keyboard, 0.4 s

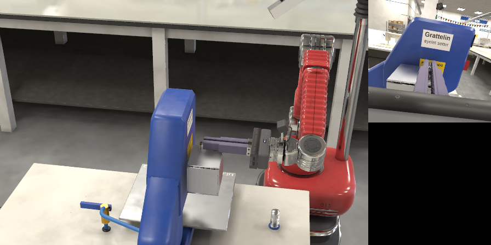R 60 821 1299, -98 0 18, 18 -2 98, 7. Camera 1135, 0 50 86, 100 0 0

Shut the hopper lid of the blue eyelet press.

> f3 w1 k3 z21
